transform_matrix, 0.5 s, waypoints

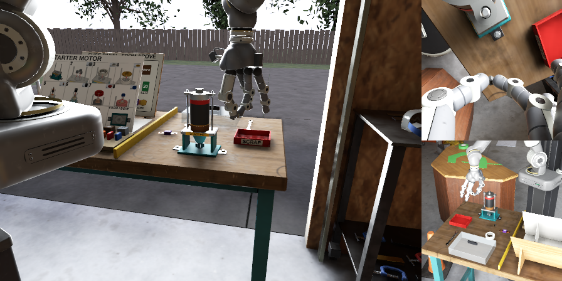R 513 -184 147, -1 0 -100, 98 -19 -1, 5, tips 0 -16 175, 30 95 176, 0 12 177, -30 95 176. Base. Camera -167 -529 329, 79 50 -34, 54 -84 1
matrix: 0.194 0.981 -0.007 0.513 0.981 -0.193 0.002 -0.184 0.001 -0.008 -1.000 0.147; gripper: 0.005; thumb: 0.000 -0.016 0.175; index: 0.030 0.095 0.176; middle: 0.000 0.012 0.177; ring: -0.030 0.095 0.176
base: 0.000 0.000 0.000

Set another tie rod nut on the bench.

matrix: 0.672 0.741 0.001 0.509 0.741 -0.672 0.000 -0.215 0.001 0.001 -1.000 0.051; gripper: 0.000; thumb: 0.000 -0.008 0.172; middle: 0.000 -0.001 0.172; ring: -0.030 0.096 0.176
